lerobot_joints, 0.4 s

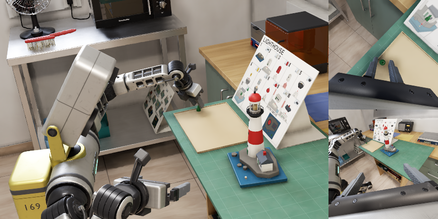R joints 29 75 33 115 -48 89 -15, 304 -285 278, 43 80 -42, 89 -46 5, 110. L joints 96 83 -86 90 -110 81 48, 463 565 39, 37 32 -88, 66 -75 0, 30. Torso joints 224. Base. Camera 334 -1180 927, 0 89 -46, 99 -5 -10
{"right_j1.pos": 28.5, "right_j2.pos": 74.6, "right_j3.pos": 33.3, "right_j4.pos": 115.1, "right_j5.pos": -47.8, "right_j6.pos": 89.0, "right_j7.pos": -14.9, "right_grip.pos": 100, "left_j1.pos": 96.4, "left_j2.pos": 83.3, "left_j3.pos": -85.8, "left_j4.pos": 90.4, "left_j5.pos": -110.5, "left_j6.pos": 81.0, "left_j7.pos": 48.2, "left_grip.pos": 28, "t1.pos": 224.0, "forward.pos": 0.0, "left.pos": 0.0, "turn_left.pos": 0.0}

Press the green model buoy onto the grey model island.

{"right_j1.pos": 28.5, "right_j2.pos": 74.6, "right_j3.pos": 33.2, "right_j4.pos": 115.1, "right_j5.pos": -47.8, "right_j6.pos": 89.0, "right_j7.pos": -14.9, "right_grip.pos": 100, "left_j1.pos": 94.5, "left_j2.pos": 83.4, "left_j3.pos": -86.7, "left_j4.pos": 90.3, "left_j5.pos": -110.9, "left_j6.pos": 78.2, "left_j7.pos": 48.9, "left_grip.pos": 28, "t1.pos": 224.0, "forward.pos": -0.1, "left.pos": -0.1, "turn_left.pos": 0.0}
